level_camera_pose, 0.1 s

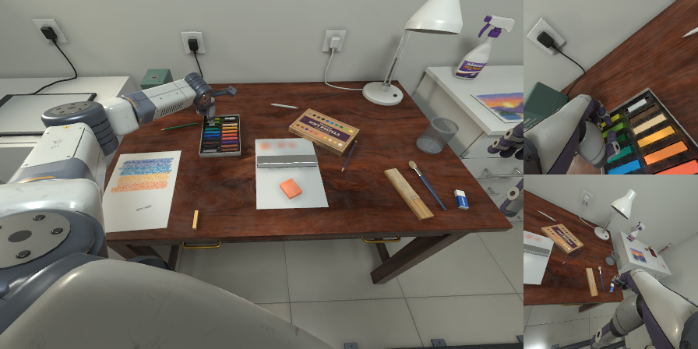R 337 244 196, 0 100 0, 47 0 88, 96, tips 15 -12 123, 21 106 124, 4 106 125, -13 107 122, -28 104 102. L -191 559 712, 0 100 -2, 15 -2 -99, 3, tips 17 -33 106, 19 -57 107, 6 -44 66, -10 -41 60, -22 -40 54. Base. Camera 1324, 0 78 63, 100 0 0
R584561299500600500547500588096t500500500i500500500m500500500r500500500l500500500 L452640428500600498515498401003t500500500i500500500m500500500r500500500l500500500 B500500500

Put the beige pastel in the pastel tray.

L452634424500600498509498400006t500501500i499496500m500501503r500501503l500501502
